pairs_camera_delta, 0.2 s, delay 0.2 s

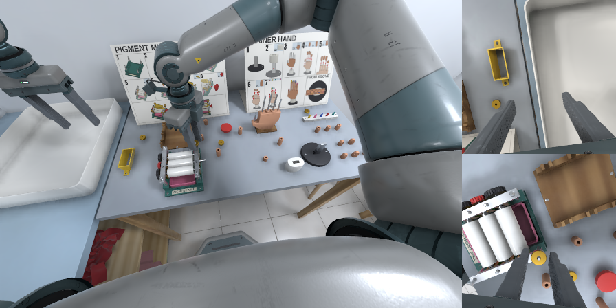R -125 -41 541, 0 58 82, 35 -77 54, 34. L -489 -102 500, 0 57 82, -99 14 -9, 80. Camera 500, 0 -57 -82

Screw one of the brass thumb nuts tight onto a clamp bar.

R: position x=+0 y=+0 z=+0 rotation rx=+0.1 ry=-36.9 rz=-52.6 | L: position x=+0 y=+0 z=+0
